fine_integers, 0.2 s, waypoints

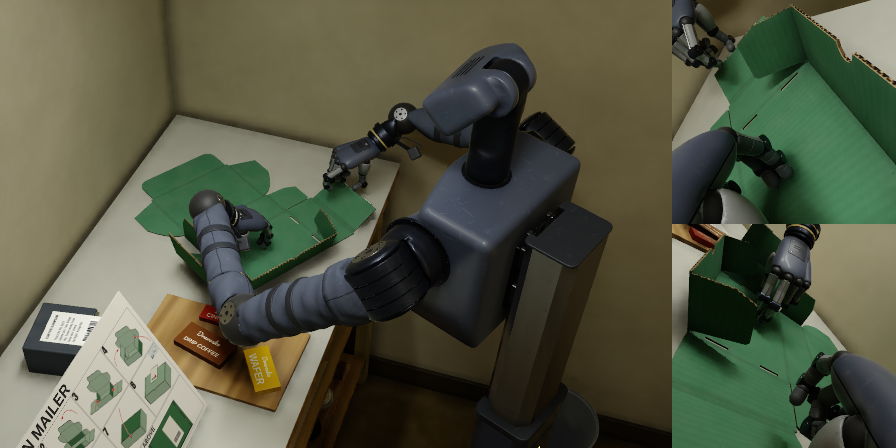R 528 -248 40, 13 29 -95, 38 87 32, 35, tips 15 11 109, 15 80 110, 6 43 74, -9 40 66, -21 39 59. L 567 21 18, 14 -4 -99, 16 99 -1, 60, tips 16 -9 125, 24 -83 125, 7 -84 125, -10 -40 66, -21 -39 60. Base. Camera -500 1075 1486, 45 -58 -68, -76 -64 4
52823,-24798,4019,6203,29668,4773,3542,1508,1125,10915,1550,7990,10990,617,4344,7398,-947,4001,6560,-2123,3893,5946,56652,2095,1814,2394,29845,-352,5984,1551,-853,12466,2395,-8314,12501,660,-8360,12503,-970,-4024,6638,-2130,-3947,5965,0,0,0

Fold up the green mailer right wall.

53451,-21013,5532,6399,30515,1741,2764,1808,1925,10615,1551,8005,10994,618,4342,7319,-952,4007,6539,-2101,3905,5948,56565,2275,85,2331,29950,-299,6102,1946,-1217,12479,2456,-9248,12510,655,-8349,12508,-972,-4036,6553,-2096,-3949,5939,1,0,-3
